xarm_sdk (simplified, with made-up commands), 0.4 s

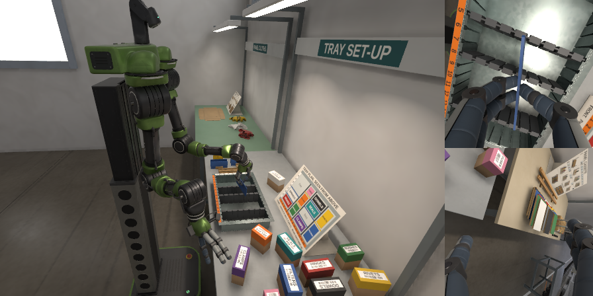R 299 -547 1135, 42 -65 -63, 35 -53 77, 126, tips 0 -75 146, 12 74 147, -12 74 147. L 509 51 1009, -9 8 -99, 96 28 -7, 0, tips 0 7 144, 12 -7 146, -12 -7 146. Base. Camera 257 -1029 1791, 10 89 -45, 99 -10 2
right.set_servo_cartesian([299.1, -546.5, 1135.1, 129.3, 0.0, 33.2])
right.set_gripper_position(850)
right.move_thumb(0.0, -74.9, 145.6)
right.move_index(11.5, 73.7, 146.7)
right.move_middle(-11.5, 73.7, 146.7)
left.set_servo_cartesian([508.7, 51.2, 1008.9, -176.2, -5.6, 105.8])
left.set_gripper_position(0)
left.move_thumb(0.0, 6.6, 144.4)
left.move_index(11.5, -7.1, 146.0)
left.move_middle(-11.5, -6.9, 146.4)
base.move(0.0, 0.0, 0.0)

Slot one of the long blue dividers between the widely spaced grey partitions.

right.set_servo_cartesian([299.2, -546.8, 1134.9, 129.3, 0.0, 33.3])
right.move_thumb(0.0, -74.8, 145.6)
right.move_index(11.5, 73.6, 146.8)
right.move_middle(-11.5, 73.6, 146.8)
left.set_servo_cartesian([495.5, -27.9, 1000.0, -174.8, -5.4, 91.3])
left.move_thumb(0.0, -17.2, 129.6)
left.move_index(11.5, 12.8, 135.4)
left.move_middle(-11.5, 15.1, 134.4)
base.move(0.1, 0.1, 0.0)
